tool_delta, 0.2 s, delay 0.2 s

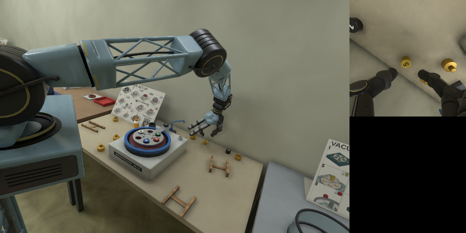R 292 538 986, -7 98 19, -99 -4 -16, 44, tips 0 -35 176, 30 125 157, 0 33 178, -30 124 157. Base. Camera 630, 5 41 91, 99 -13 0

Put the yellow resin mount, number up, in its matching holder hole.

R500500505501499499500t500500500i500500501m500500500r500500500 B500500500
